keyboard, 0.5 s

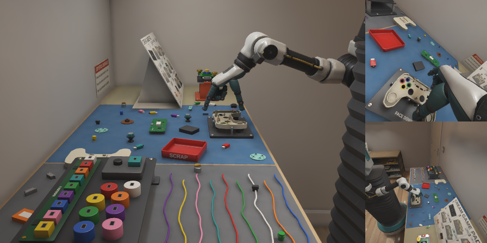R 131 302 1072, 1 100 0, -100 1 0, 72, tips 15 -12 123, 15 106 124, 6 43 74, -10 40 66, -21 40 59. Base. Camera 372, 0 31 95, 100 0 0

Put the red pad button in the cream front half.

> d33 f14 w92 e4
